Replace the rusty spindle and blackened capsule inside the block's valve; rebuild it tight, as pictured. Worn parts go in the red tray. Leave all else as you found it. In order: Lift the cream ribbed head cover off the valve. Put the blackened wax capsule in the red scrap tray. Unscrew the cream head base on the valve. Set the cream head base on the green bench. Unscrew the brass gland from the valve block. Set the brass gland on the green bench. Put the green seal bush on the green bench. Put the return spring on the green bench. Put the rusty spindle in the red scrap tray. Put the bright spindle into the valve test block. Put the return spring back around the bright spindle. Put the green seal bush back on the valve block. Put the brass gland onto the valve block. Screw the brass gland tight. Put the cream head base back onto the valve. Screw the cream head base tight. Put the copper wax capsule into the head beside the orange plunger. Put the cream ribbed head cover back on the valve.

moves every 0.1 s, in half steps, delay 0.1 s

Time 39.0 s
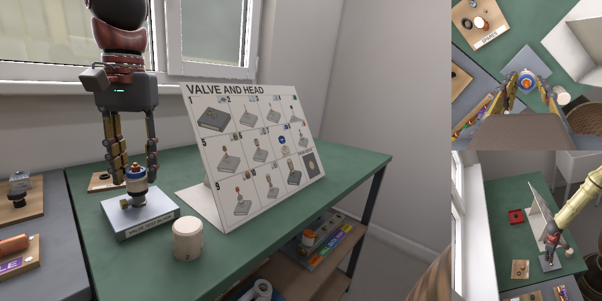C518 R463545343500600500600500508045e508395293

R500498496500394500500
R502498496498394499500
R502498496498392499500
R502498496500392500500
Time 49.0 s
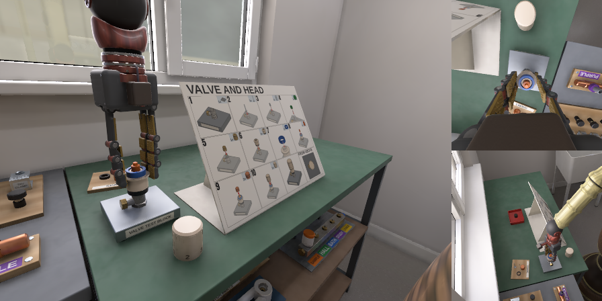C518 R463545342500600500440500420045e508395293

R501496498500410500500
R501496498500396500500
R501496498500394500500
R501496498500394500500
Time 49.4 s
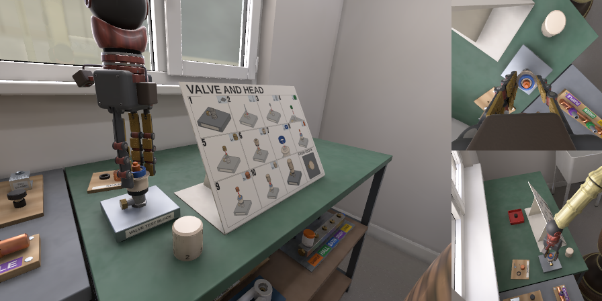C518 R463545342500600500496500400045e508395293

R501496498500392500500
R501496498500392500500
R501496498500392500500
R501496498500392500500
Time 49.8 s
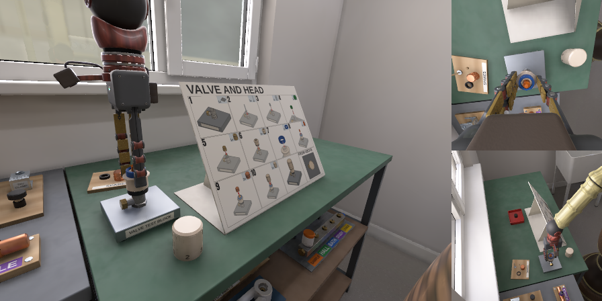C518 R463545343500600500565500424045e508395293

R499496497500392500500
R499496497500394500500
R499496497500394500500
R500496496500392500500
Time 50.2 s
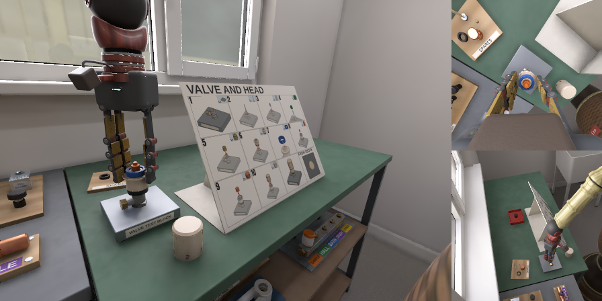C518 R463545343500600500599500489045e508395293

R500496496500392500500
R500496496498392499500
R500496496498392499500
R502496496500392500500
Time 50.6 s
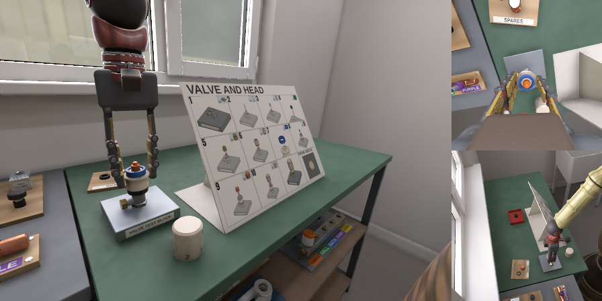C518 R463545343500600500580500560045e509395293

R502496496500392500500
R502496496500394500500
R502496496500400500510
R502496496500434500508
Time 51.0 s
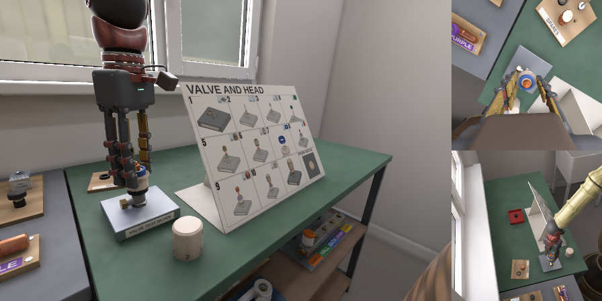C518 R463545343500600500517500599045e509395293

hold
R502496496500496500500
hold
hold
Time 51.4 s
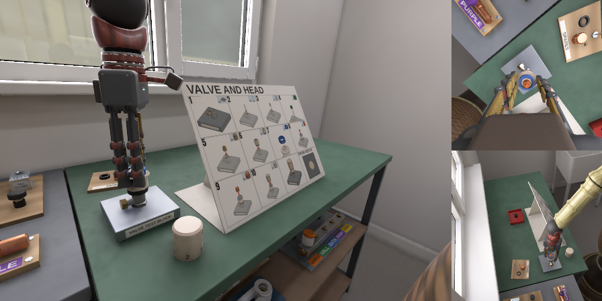C518 R463545343500600500488500599047e509395292

R501496498500508500500
R501498498500542500500
R501498498500580500500
R501496498500604500500
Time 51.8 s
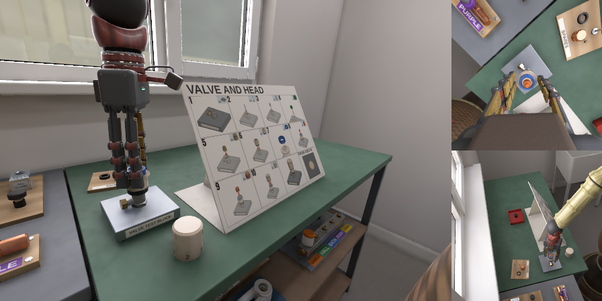C518 R463545342500600500499500600053e509395293

R501496498500608500500
R501496498500610500500
R501496498500610500500
R501496498500608500500
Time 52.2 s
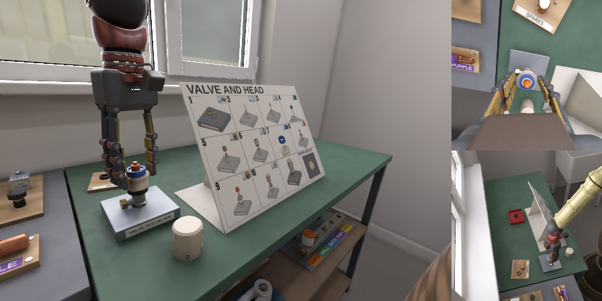C518 R463545342500600500567500575053e509395293

R501496498500608500500
R502498496500608500500
R502498496500608500500
R502496496500608500500
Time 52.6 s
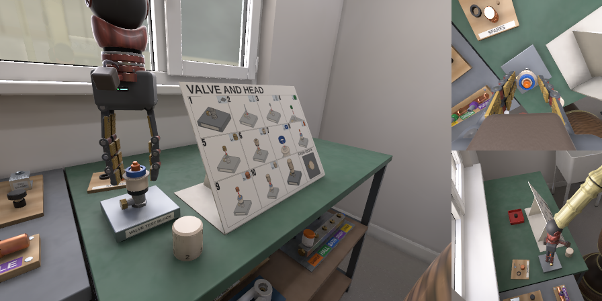C518 R463545343500600500600500508053e509395293

R501496498500610500500
R501496498500610500500
R501496498500608500500
R501496498501608498500
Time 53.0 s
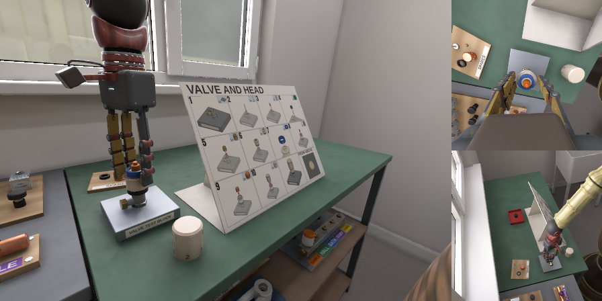C518 R463545342500600500583500444053e509395293

R501496498501608498500
R501498498500608500500
R501496498502602501482
R503496499502572501500
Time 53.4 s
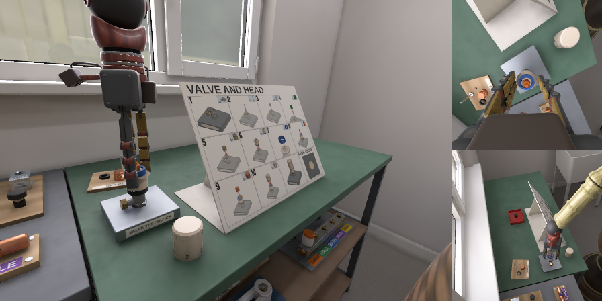C518 R463545342501600500522500402053e508395293

R502496496500536500500
R502498496500512500500
hold
hold
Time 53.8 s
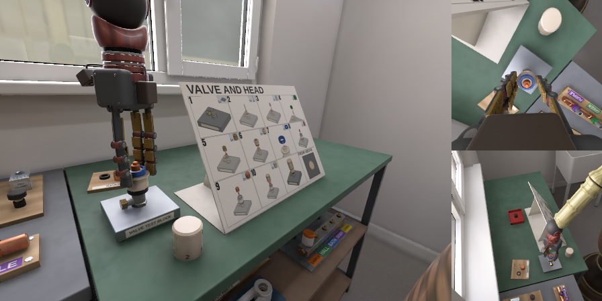C518 R463545343500600500479500402046e509395293

hold
hold
R501498498500484500500
R501498498500464500500
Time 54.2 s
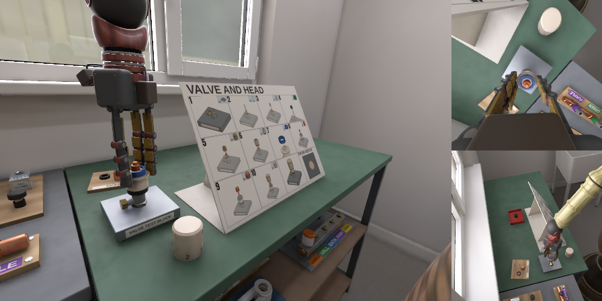C518 R463545343500600500478500402045e509395292

R501498498500434500500
R501498498500410500500
R501498498500398500500
R501498498500394500500
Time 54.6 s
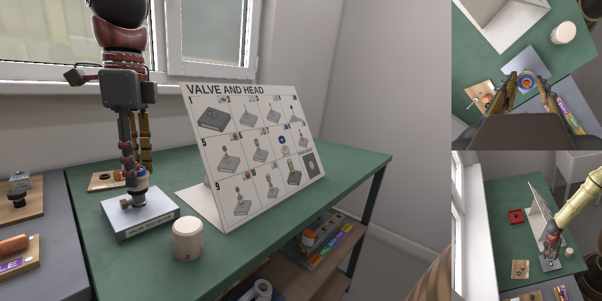C518 R463545343500600500519500402045e509395293

R501498498500394500500
R502498496500394500500
R502498496500394500500
R502498496500394500500
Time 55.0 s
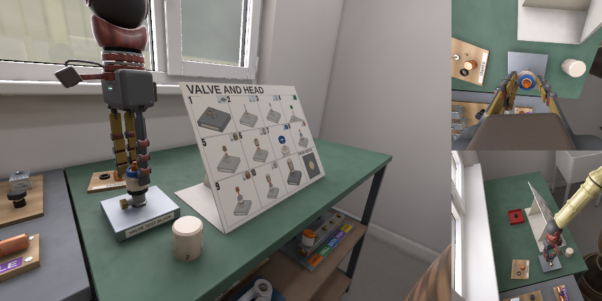C518 R463545343500600500574500433045e509395292

R502498496500394500500
R502498496500394500500
R502498496500394500500
R502498496500394500500
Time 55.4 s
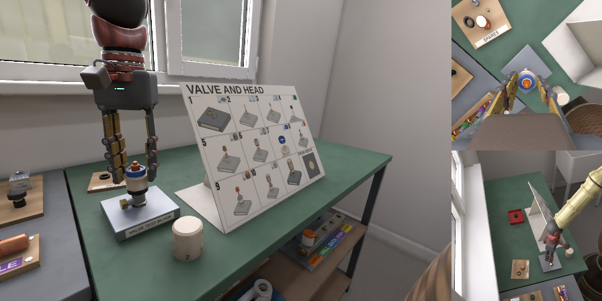C518 R463545343500600500599500511045e509395292

R502498496500394500500
R502498496498394499500
R502498496498394499500
R502498496500396500500
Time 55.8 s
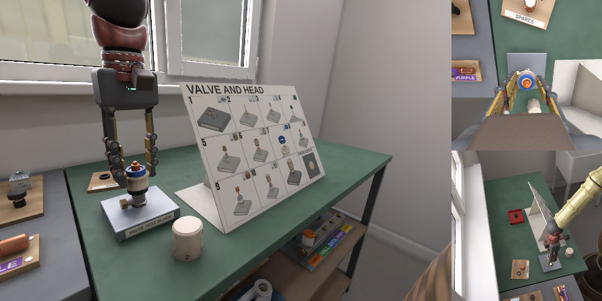C518 R463545343500600500566500575045e509395292

R502498496500396500500
R502498496500400500510
R502498496500434500508
hold
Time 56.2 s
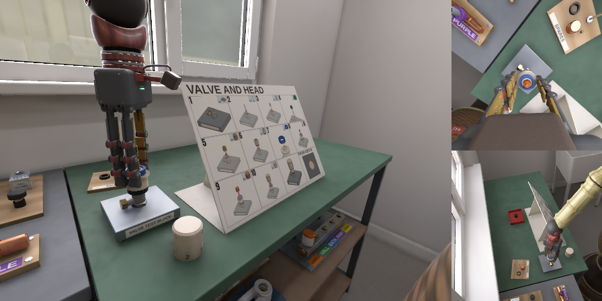C518 R463545342500600500500500600045e509395292

hold
hold
hold
R500494500500506500500
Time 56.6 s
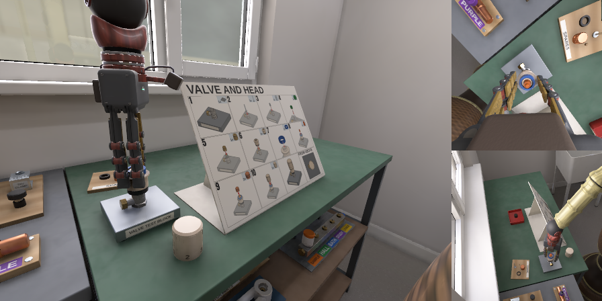C518 R463545342500600500488500599052e509395292

R500494500500536500500
R501496498500570500500
R501498498500588500500
R501496498500588500482
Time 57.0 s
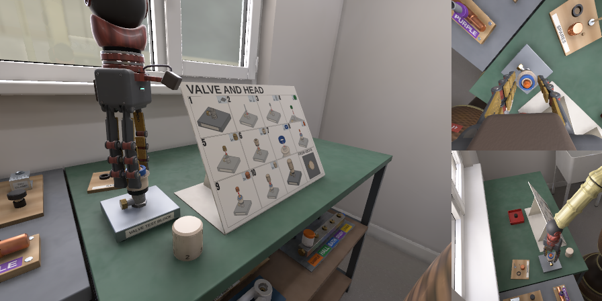C518 R463545342500600500512500599053e509395292

R501496498500562500500
R501496498500532500500
Re490494513
hold
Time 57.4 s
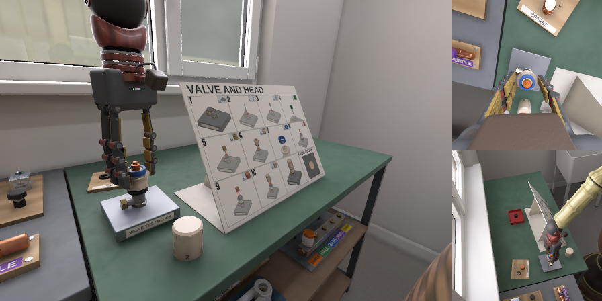C518 R463545342500600500554500584049e509395292

R501498498500500500500
hold
hold
hold
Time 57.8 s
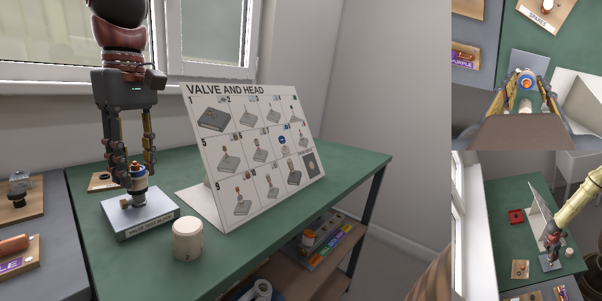C518 R463545343500600500555500584045e508394293

hold
R501496498502484501500
R501496498502468501500
R502496496500454500500
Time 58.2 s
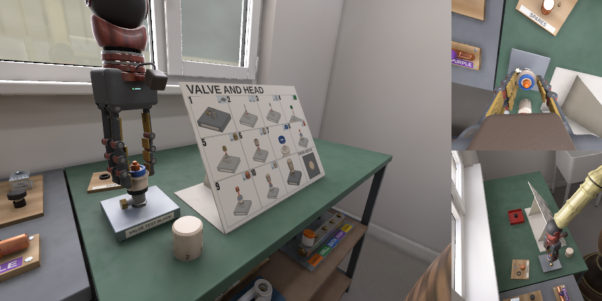C518 R463545343500600500552500586045e508394293

R502496496500450500500
R501492498500464500500
R501490498
R501490498
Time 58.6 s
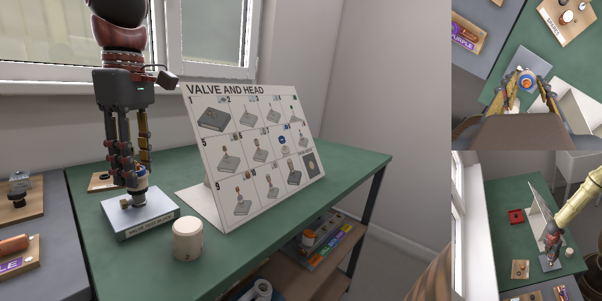C518 R463545342500600500524500597045e508394293

hold
hold
hold
R501476498
R501456498
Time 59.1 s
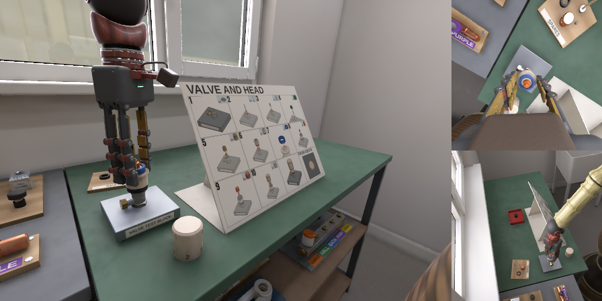C518 R463544343500600500523500597045e509394293

R501440498
R500442500500502500500
R492460521500520500500
R487480547500542500500
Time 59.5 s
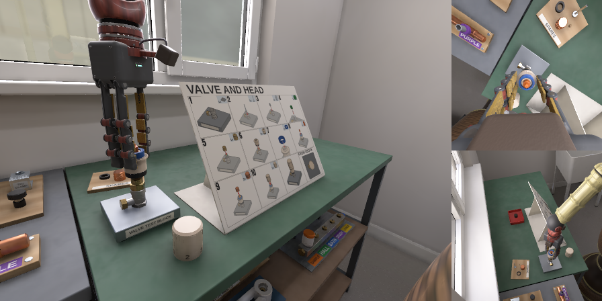C518 R463534343500600500523500597045e512389289

R487498578498568499500
R494500601500588500500
R504502613502598501500
R514508611502600501500
